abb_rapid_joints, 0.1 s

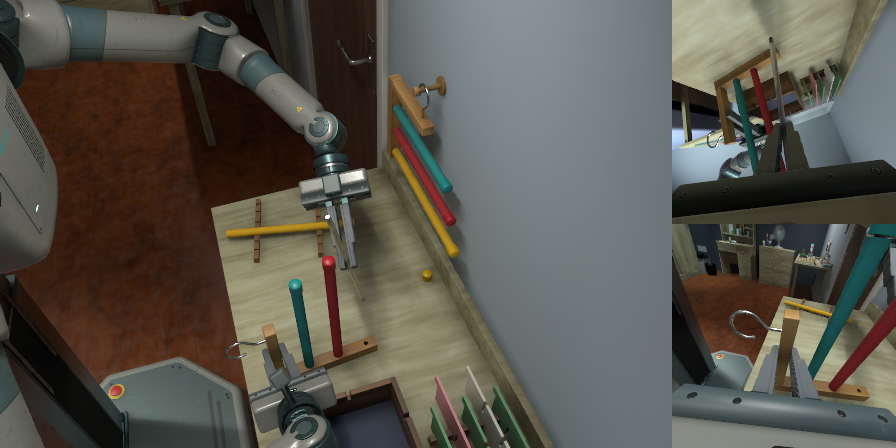R joints 2 43 -19 101 -76 74 -86, 410 -193 113, -9 89 -45, 99 10 0, 19. L joints 64 26 -90 88 -56 35 -80, 577 -107 213, -10 -88 -47, 96 -20 17, 9. Torso joints 855. Base. Camera 428 -739 1029, 14 66 -74, 96 -27 -6
T_ROB_R: MoveAbsJ [1.7,43.3,-19.1,101.2,-75.7,74.5,-85.6], vmax, fine, tool0;
T_ROB_R: g_MoveTo 19.3;
T_ROB_L: MoveAbsJ [64.1,26.4,-89.6,88.0,-56.0,34.6,-80.1], vmax, fine, tool0;
T_ROB_L: g_MoveTo 8.8;
Set_torso [855.4];
Set_base [0.0,0.0,0.0];

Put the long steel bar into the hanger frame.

T_ROB_R: MoveAbsJ [1.8,43.2,-19.2,101.1,-75.8,74.6,-85.7], vmax, fine, tool0;
T_ROB_R: g_MoveTo 0.0;
T_ROB_L: MoveAbsJ [60.0,23.2,-87.2,86.2,-53.3,28.2,-76.1], vmax, fine, tool0;
T_ROB_L: g_MoveTo 0.0;
Set_base [-0.1,-0.1,0.0];
